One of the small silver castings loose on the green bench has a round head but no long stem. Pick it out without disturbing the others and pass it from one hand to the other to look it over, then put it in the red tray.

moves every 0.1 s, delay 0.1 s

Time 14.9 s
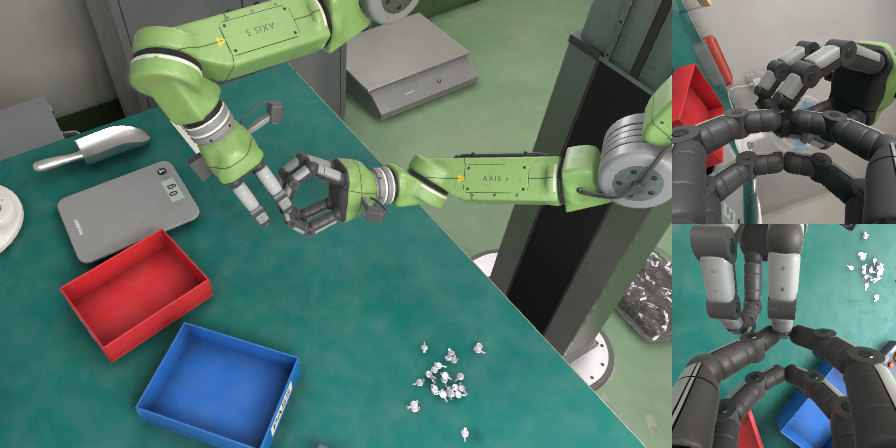C550 R477660393541591492543472414007t518490647i518512647m482506646r482494646e516599442 L479661399407482469507406534006t518511631i518490631m482494630r482507630e602637394

Lt500499500i500501500m500501500r500499500
Lt500501500i500499500m500499500r500501500
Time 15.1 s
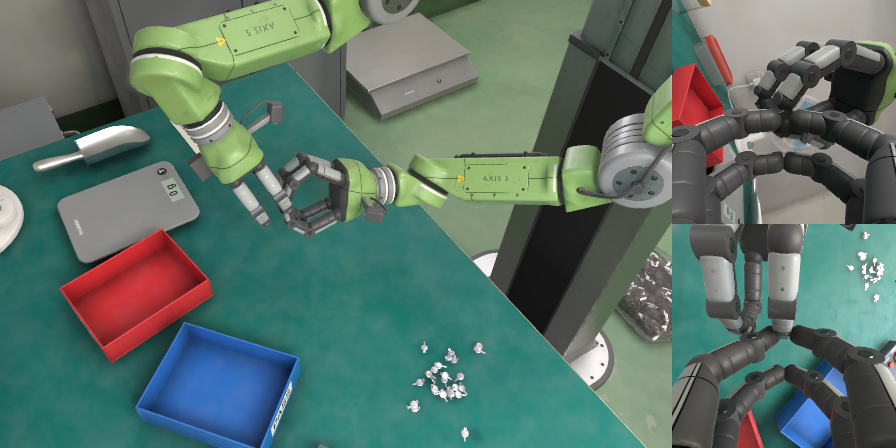C550 R477660393541591492543472414007t518490647i518512647m482506646r482494646e516599442 L479661399407482469507406534006t518511631i518490631m482494630r482507630e602637394

Lt500502500
Lt500503500i500498500m500498500r500502500
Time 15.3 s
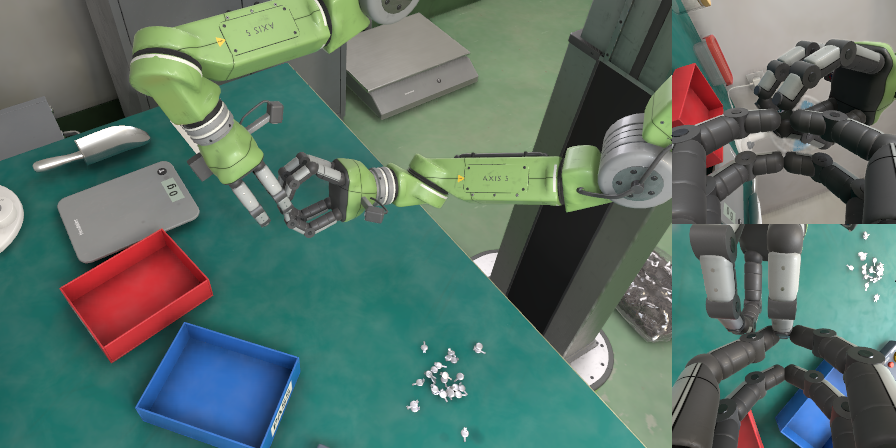C550 R477660393541591492543472414007t518490647i518512647m482506646r482494646e516599442 L479661399407482469507406534007t518512631i518489631m482493630r482508630e602637394

Lt500503500i500497500m500497500r500503500
Lt500505500i500494500m500493500r500507500
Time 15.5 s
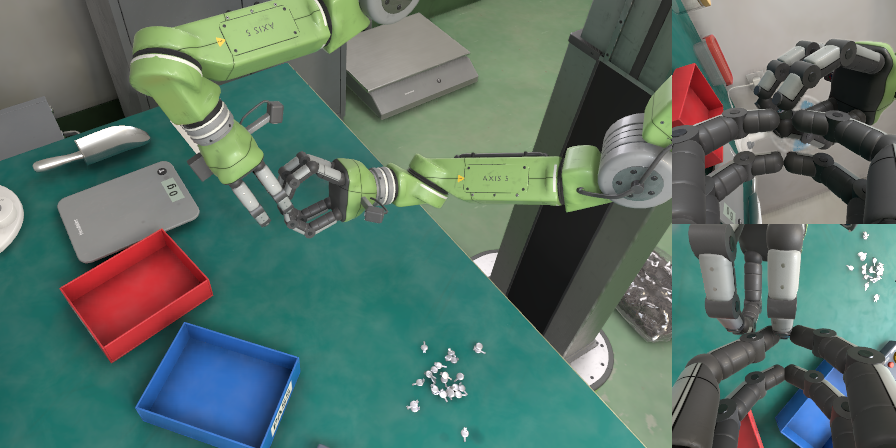C550 R478660393542591492543472414006t518490647i518512647m482506646r482494646e516599442 L479661399407482469507406534010t518514631i518488631m482492630r482509630e602637394

Lm500491501r500508501
hold
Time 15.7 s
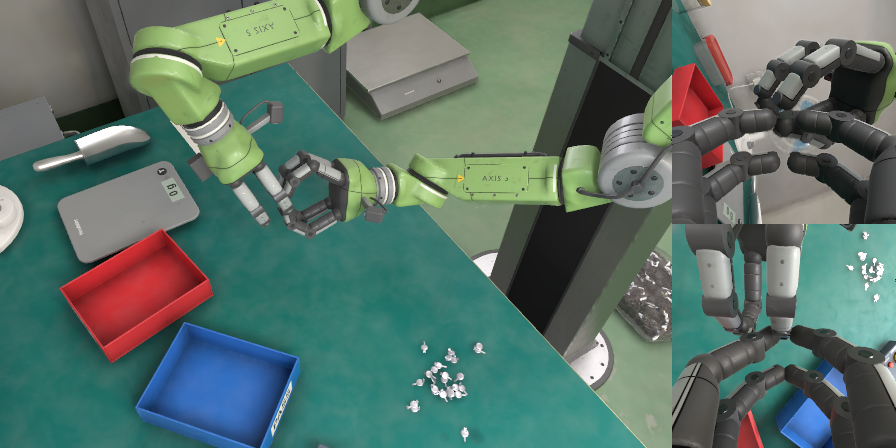C550 R478660393542591491543472414006t518490647i518512647m482506646r482494646e516599442 L479661400407482469507406534017t518517631i518484631m482487630r482514630e602637394

hold
Lr500502500
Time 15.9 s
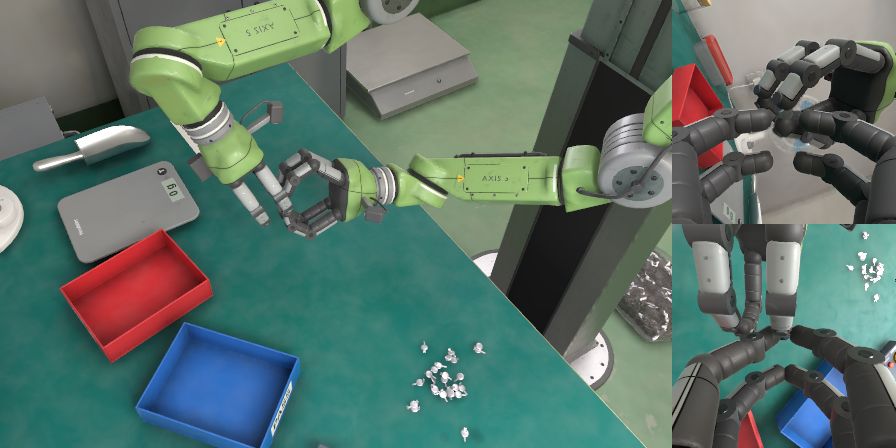C550 R478660393542591491543472414006t518490647i518512647m482506646r482494646e516599442 L479661400407482469507406534019t518518631i518483631m482484631r482516631e602637394

hold
R500499500 L502500500
R497498500 L504500501
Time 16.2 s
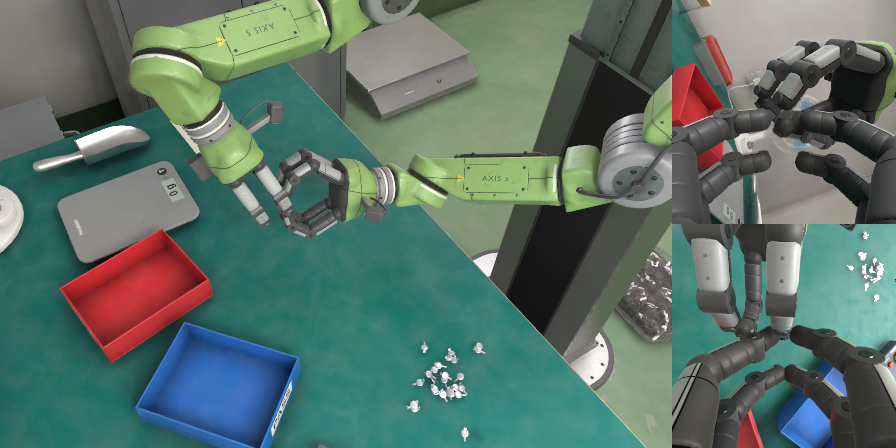C550 R477660393542591492543472414006t518490647i518512647m482506646r482494646e515599442 L479661399407482469507406534020t518518631i518483631m482483631r482517631e602637394

R493497499 L508501502
R485495498500501504500 L513501504
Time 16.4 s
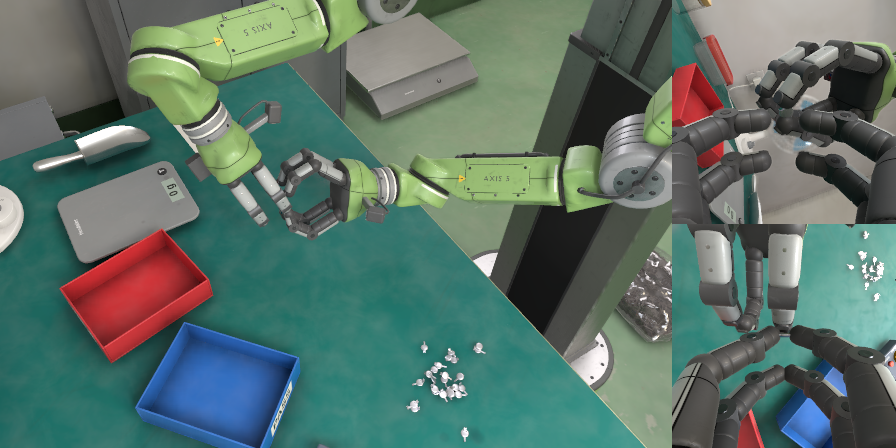C550 R476660393542591491543472414006t518490647i518512647m482506646r482494646e515598442 L480662400407482469507406534020t518518631i518483631m482483631r482517631e602637394

R477495498500501509500 L518500506
R467497498499502514500 L522495508
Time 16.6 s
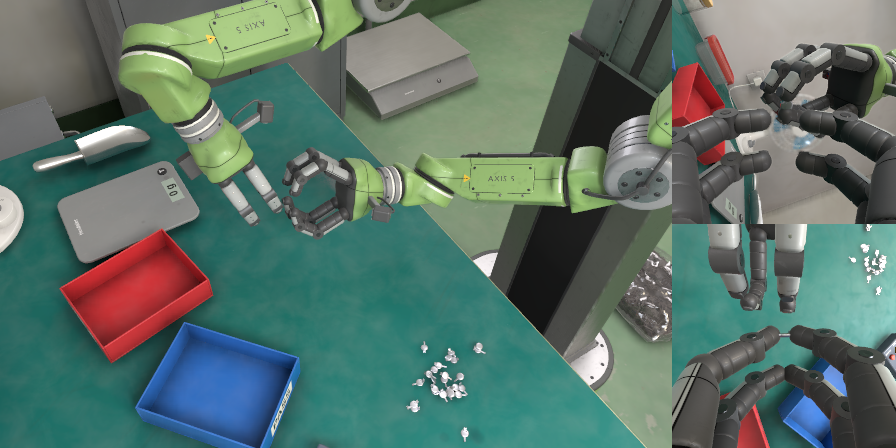C550 R471659393537593491544475414006t518490647i518512647m482506646r482494646e513597441 L484662401407482469506406534020t518518631i518483631m482483631r482517631e605638393

R460499497498502518500 L524487508
R456503498498503519500 L520478506
